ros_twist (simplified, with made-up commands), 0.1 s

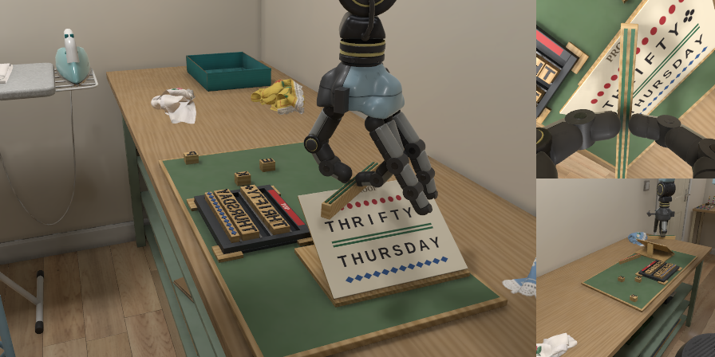R 582 74 160, 2 -1 -100, 84 -55 2, 7, tips 0 -17 158, 30 103 172, 0 13 160, -30 112 167. Camera 452 -630 484, 0 91 -41, 100 0 1

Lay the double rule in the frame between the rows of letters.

twist: {linear: {x: -0.164, y: 0.148, z: 0.003}, angular: {x: 0.00, y: -0.01, z: 0.96}}
gripper: {position: 0.000}
thumb: {thumb_x: 0.000, thumb_y: 0.000, thumb_z: 0.000}
index: {index_x: 0.000, index_y: 0.000, index_z: 0.000}
middle: {middle_x: 0.000, middle_y: 0.000, middle_z: 0.000}
ring: {ring_x: 0.000, ring_y: 0.000, ring_z: 0.000}
